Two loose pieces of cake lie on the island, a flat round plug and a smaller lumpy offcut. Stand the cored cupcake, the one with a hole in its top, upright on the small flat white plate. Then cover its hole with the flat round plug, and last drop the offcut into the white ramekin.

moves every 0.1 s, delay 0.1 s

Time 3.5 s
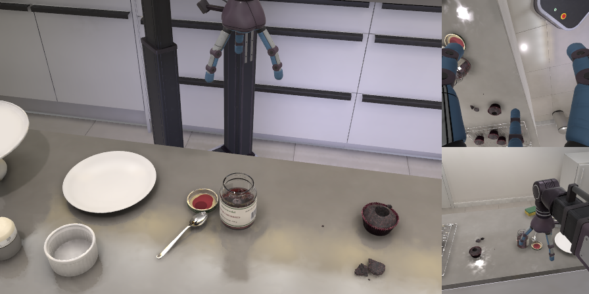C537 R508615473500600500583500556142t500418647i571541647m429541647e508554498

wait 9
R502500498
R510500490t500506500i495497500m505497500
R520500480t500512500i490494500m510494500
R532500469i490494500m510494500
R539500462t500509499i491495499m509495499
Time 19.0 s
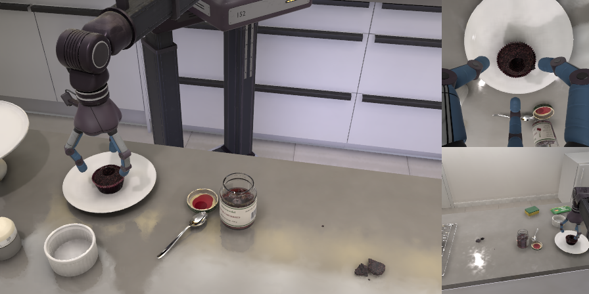C537 R440650433500600500593500536071t500456645i534520643m459523646e450589454

R535500448500512500500t500512489i493496492m511494488
R538500448500513500500t500509493m510495491
R540500450500513500500t500505500m503499500
R542500452500512500500t500503502i491495495m508495499
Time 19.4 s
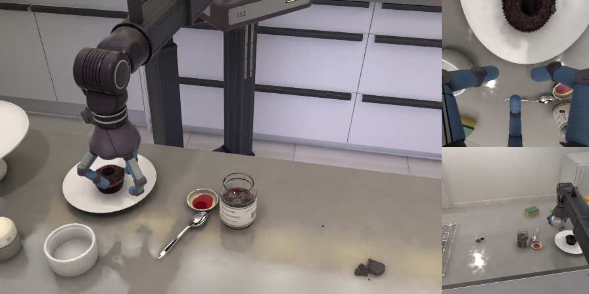C537 R453650414500600500598500521045t500470633i526515632m473516634e462589436

R545500455500512499500t500494503i499499500m502499498
R548500457499512499500t500499497m500499496
R550500460499513500500t500501497m499500498
R552500462500512500500t500504497i496497498m506496496
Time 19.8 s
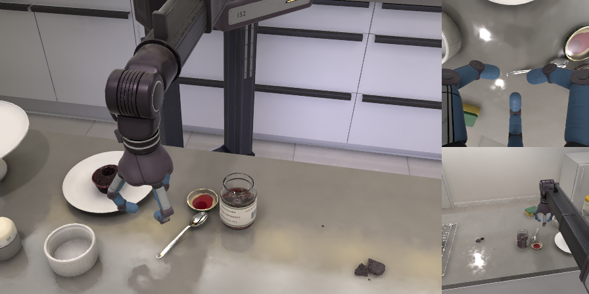C537 R470651398500600500600500506042t500468635i523513632m475514633e477589421

R554500466500512500500t500500499i501501501m501500500
R556500469500512500500t500501499
R558500474500513500500
R559499477500513500500t500501500
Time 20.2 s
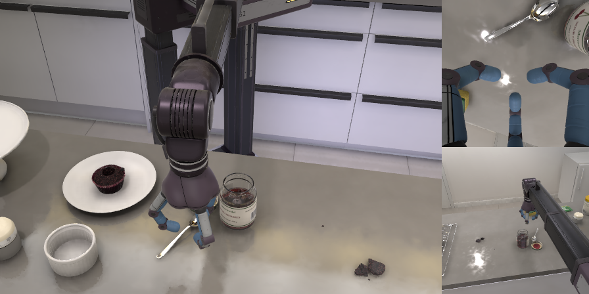C537 R490651386499600500599501490040t500471633i523514633m477514632e495589409

R560500481499512499500i501500500
R562500485499512499500
R563500489500512499500
R564500492500512500500
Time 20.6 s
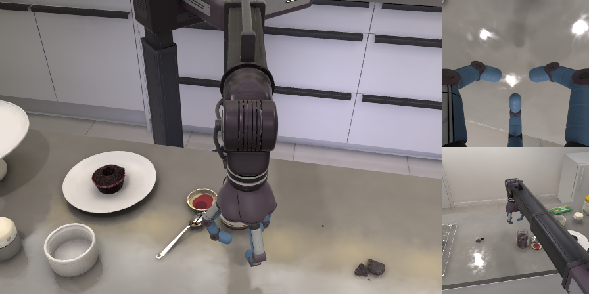C537 R513651379500600500597500474041t500471633i525514633m476514633e515589404

R564500496500512500500
R564500500500512500500
R563499503500513500500
R563500505500513500500
